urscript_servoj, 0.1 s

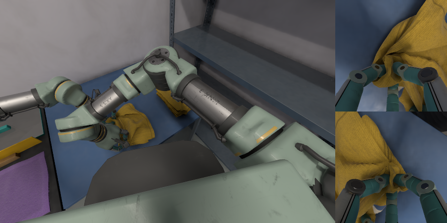R joints 91 -20 -108 93 -128 107 145, 340 139 33, 18 -23 -96, -41 87 -28, 4, tips 0 -9 146, 8 7 147, -9 7 146. L joints 85 51 -101 111 -112 72 -27, 463 194 32, 5 -29 -95, 40 -87 29, 6, tips 0 10 146, 4 -7 146, -14 -4 147. Torso joints 326. Base. Head -12 54. Camera 97 -12 551, 57 -12 -82, -20 -98 0
servoj([1.5921, -0.3566, -1.8834, 1.6313, -2.2336, 1.8606, 2.5318]) # right
rq_move(247) # right
set_thumb([0.000, -0.009, 0.146]) # right
set_index([0.008, 0.007, 0.147]) # right
set_middle([-0.009, 0.007, 0.146]) # right
servoj([1.4888, 0.8936, -1.7619, 1.9393, -1.9542, 1.2585, -0.4687]) # left
rq_move(244) # left
set_thumb([0.000, 0.010, 0.146]) # left
set_index([0.004, -0.007, 0.146]) # left
set_middle([-0.014, -0.004, 0.147]) # left
set_torso([0.326])
set_base([0.000, 0.000, 0.0000])
set_head([-0.2020, 0.9502])

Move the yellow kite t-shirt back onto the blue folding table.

servoj([1.5859, -0.3535, -1.8821, 1.6302, -2.2337, 1.8548, 2.5319]) # right
rq_move(201) # right
set_thumb([0.000, 0.018, 0.128]) # right
set_index([-0.023, -0.013, 0.119]) # right
set_middle([0.022, -0.012, 0.120]) # right
servoj([1.4855, 0.8929, -1.7644, 1.9364, -1.9581, 1.2566, -0.4681]) # left
rq_move(202) # left
set_thumb([0.000, -0.017, 0.129]) # left
set_index([-0.024, 0.014, 0.119]) # left
set_middle([0.021, 0.012, 0.120]) # left
set_base([0.000, 0.000, -0.0003])
set_head([-0.2039, 0.9500])
